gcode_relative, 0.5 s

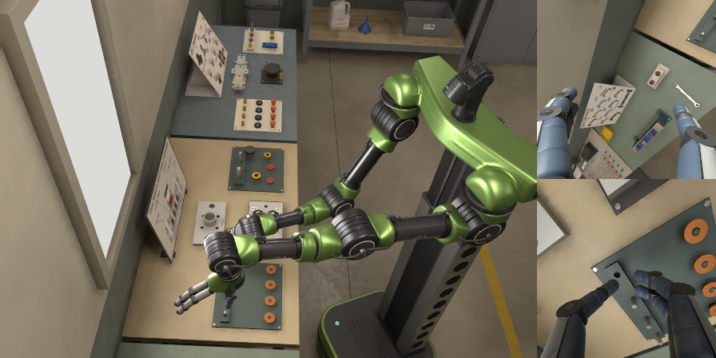R 642 -223 937, -1 1 -100, -67 74 1, 20, tips 0 -19 146, 12 18 147, -12 18 146. L 846 160 1351, 49 -4 -87, -87 -1 -49, 126, tips 0 75 145, 12 -74 147, -12 -74 147. Base. Camera 972 828 2561, -27 -63 -73, -93 35 4

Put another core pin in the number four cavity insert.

T1 G91 G1 X28.9 Y35.8 Z-12.3 A-0.7 B-0.4 C0.0 S21.1
T2 G91 G1 X0.6 Y0.6 Z0.0
